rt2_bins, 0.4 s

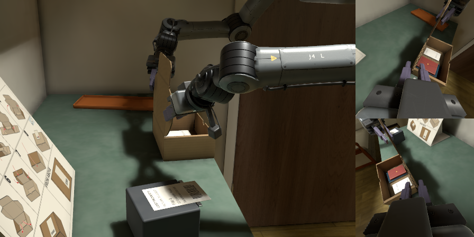R 537 -145 950, 28 78 -56, 94 -33 0, 21. L 533 149 949, 29 -78 -56, -94 -35 0, 23. Base. Camera 691 1007 1242, -18 -93 -33, -98 19 2

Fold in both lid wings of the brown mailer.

0 128 128 128 128 128 128 213 127 128 128 128 128 128 209 128 128 128
